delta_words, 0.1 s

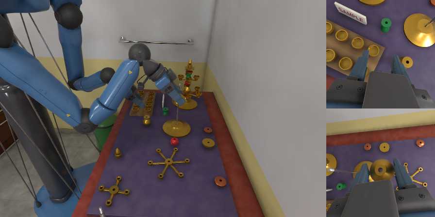R 73 337 615, 66 75 4, 6 0 -100, 56. L -109 490 835, 65 74 17, 25 1 -97, 51. Base. Camera 596, 1 54 84, 100 -2 0

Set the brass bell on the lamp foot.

R left 1 up 27 away 46 ccw 3 close 10 L left 1 B500500500
